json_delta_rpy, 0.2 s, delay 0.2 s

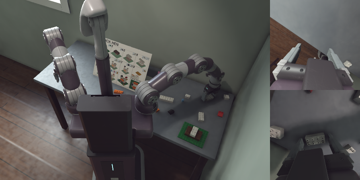R 301 -646 23, 0 0 -100, -42 91 0, 85. L 392 358 100, 0 0 -100, 0 -100 0, 94. Base. Camera -713 -119 1252, 66 -1 -75, -1 -100 0

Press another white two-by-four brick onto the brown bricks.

{}
